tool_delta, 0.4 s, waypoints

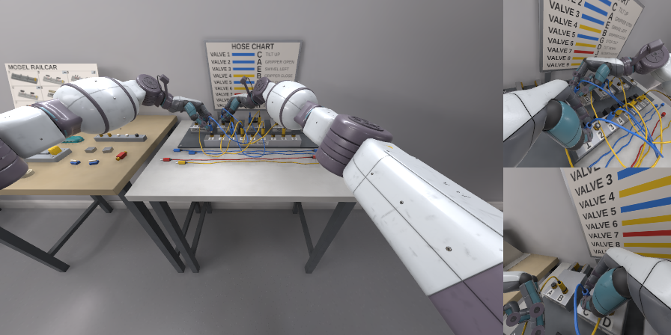R -139 341 793, -71 68 -21, -25 4 97, 0, tips 19 44 153, 25 70 155, 9 57 77. L -185 330 678, 64 68 -35, -37 -13 -92, 0, tips 18 -45 152, 27 -70 154, 9 -56 79. Base. Head 0 40. Camera 1272, 0 64 77, 100 0 0

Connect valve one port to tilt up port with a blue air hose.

R497501503500500500500t504522492i503479491m500500501 L498499502500500500500t506480493i502520492m500500501 B500500500
